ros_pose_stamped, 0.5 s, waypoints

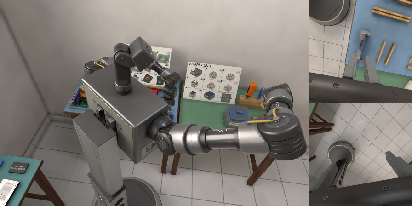R 401 -491 1320, 0 0 -100, 0 -100 0, 110. L 483 111 946, 0 1 -100, 77 63 1, 16. Base. Camera -340 -548 2129, 50 47 -73, 72 -69 4
right_pose: {position: {x: 0.4008, y: -0.4907, z: 1.3200}, orientation: {x: -1.000, y: -0.001, z: 0.001, w: 0.002}}
right_gripper: {position: 0.1100}
left_pose: {position: {x: 0.4826, y: 0.1107, z: 0.9460}, orientation: {x: -0.428, y: -0.904, z: -0.007, w: 0.002}}
left_gripper: {position: 0.0161}
base: {forward: 0.0000, left: 0.0000, turn_left: 0.000}

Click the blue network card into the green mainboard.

right_pose: {position: {x: 0.4003, y: -0.4900, z: 1.3204}, orientation: {x: -1.000, y: -0.001, z: 0.001, w: 0.002}}
left_pose: {position: {x: 0.4869, y: 0.1095, z: 0.9453}, orientation: {x: -0.429, y: -0.903, z: -0.007, w: -0.003}}
base: {forward: 0.0000, left: 0.0001, turn_left: 0.000}
